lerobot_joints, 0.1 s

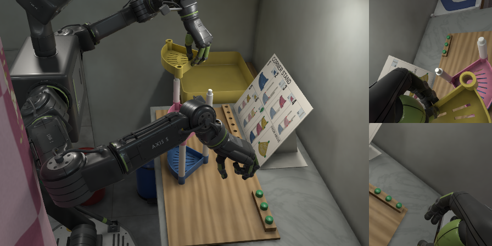R joints 118 71 -105 98 83 -67 28, 524 -391 292, 1 0 -100, 100 0 1, 35, tips 15 22 124, 23 72 125, 6 72 125, -10 40 66, -21 39 60. L joints 106 27 -70 88 -85 93 -158, 474 53 387, -15 13 -98, -71 68 20, 0, tips 15 -40 124, 23 -54 125, 7 -53 125, -10 -43 56, -22 -42 51. Torso joints 440. Base. Camera 300 -1072 957, 11 80 -59, 99 -12 2
{"right_j1.pos": 117.8, "right_j2.pos": 71.5, "right_j3.pos": -104.5, "right_j4.pos": 97.7, "right_j5.pos": 83.4, "right_j6.pos": -66.6, "right_j7.pos": 27.8, "right_grip.pos": 36, "right_thumb_x.pos": 15.0, "right_thumb_y.pos": 21.9, "right_thumb_z.pos": 124.2, "right_index_x.pos": 23.3, "right_index_y.pos": 71.6, "right_index_z.pos": 124.9, "right_middle_x.pos": 6.0, "right_middle_y.pos": 72.0, "right_middle_z.pos": 125.5, "right_ring_x.pos": -9.7, "right_ring_y.pos": 40.3, "right_ring_z.pos": 65.8, "right_little_x.pos": -21.5, "right_little_y.pos": 39.0, "right_little_z.pos": 59.7, "left_j1.pos": 105.9, "left_j2.pos": 26.6, "left_j3.pos": -70.4, "left_j4.pos": 88.4, "left_j5.pos": -85.0, "left_j6.pos": 92.6, "left_j7.pos": -158.2, "left_grip.pos": 0, "left_thumb_x.pos": 15.3, "left_thumb_y.pos": -40.2, "left_thumb_z.pos": 123.7, "left_index_x.pos": 23.0, "left_index_y.pos": -53.7, "left_index_z.pos": 125.1, "left_middle_x.pos": 6.6, "left_middle_y.pos": -52.8, "left_middle_z.pos": 124.9, "left_ring_x.pos": -10.0, "left_ring_y.pos": -43.2, "left_ring_z.pos": 55.6, "left_little_x.pos": -22.0, "left_little_y.pos": -42.0, "left_little_z.pos": 50.8, "t1.pos": 440.4, "forward.pos": 0.0, "left.pos": 0.0, "turn_left.pos": 0.0}

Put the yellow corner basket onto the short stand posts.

{"right_j1.pos": 117.9, "right_j2.pos": 71.5, "right_j3.pos": -104.5, "right_j4.pos": 97.7, "right_j5.pos": 83.4, "right_j6.pos": -66.7, "right_j7.pos": 27.9, "right_grip.pos": 36, "right_thumb_x.pos": 15.1, "right_thumb_y.pos": 21.8, "right_thumb_z.pos": 124.3, "right_index_x.pos": 23.2, "right_index_y.pos": 71.6, "right_index_z.pos": 124.9, "right_middle_x.pos": 6.0, "right_middle_y.pos": 72.0, "right_middle_z.pos": 125.4, "right_ring_x.pos": -9.7, "right_ring_y.pos": 40.3, "right_ring_z.pos": 65.9, "right_little_x.pos": -21.3, "right_little_y.pos": 39.1, "right_little_z.pos": 59.0, "left_j1.pos": 105.5, "left_j2.pos": 18.6, "left_j3.pos": -71.7, "left_j4.pos": 82.4, "left_j5.pos": -87.3, "left_j6.pos": 90.1, "left_j7.pos": -158.2, "left_grip.pos": 0, "left_thumb_x.pos": 17.3, "left_thumb_y.pos": -61.1, "left_thumb_z.pos": 114.3, "left_index_x.pos": 21.8, "left_index_y.pos": -43.9, "left_index_z.pos": 120.3, "left_middle_x.pos": 5.4, "left_middle_y.pos": -42.7, "left_middle_z.pos": 119.4, "left_ring_x.pos": -10.1, "left_ring_y.pos": -43.4, "left_ring_z.pos": 55.5, "left_little_x.pos": -21.6, "left_little_y.pos": -42.0, "left_little_z.pos": 50.8, "t1.pos": 440.4, "forward.pos": 0.1, "left.pos": 0.2, "turn_left.pos": 0.0}
